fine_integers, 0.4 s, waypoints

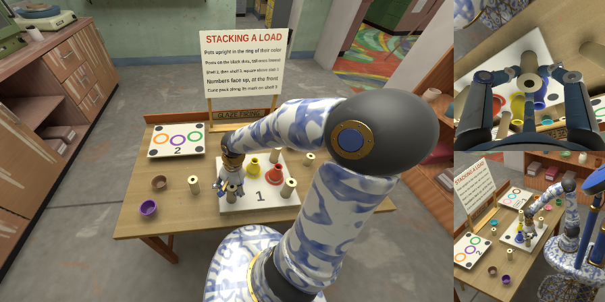R 356 90 131, 1 0 -100, 87 50 1, 34, tips 0 -25 146, 21 12 145, -23 13 146. Base. Head -6 49. Camera 17 143 738, 66 -7 -75, -10 -99 0
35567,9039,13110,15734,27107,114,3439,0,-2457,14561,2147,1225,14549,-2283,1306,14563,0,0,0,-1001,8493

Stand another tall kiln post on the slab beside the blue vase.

35575,9033,14307,15748,27113,103,4044,0,-2845,14574,2451,1359,14572,-2581,1453,14583,15,5,4,-995,8493
